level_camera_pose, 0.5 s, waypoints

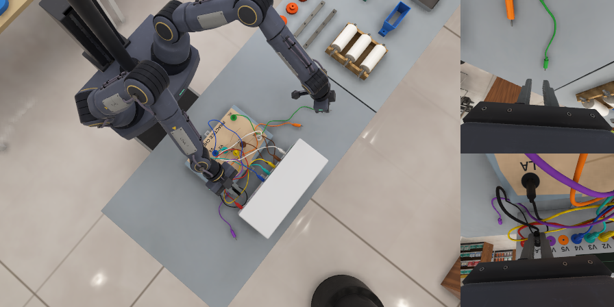R 15 1160 35, 54 71 -45, 64 0 77, 11. L 373 1173 366, 45 89 -12, 13 7 99, 22. Base. Camera 2131, -1 99 15, 100 1 0
R504790259554571455564500577011 L593793342545589488513507599022 B500500500

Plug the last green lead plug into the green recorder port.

R504790259554571455564500577000 L598802345535594498507500600022
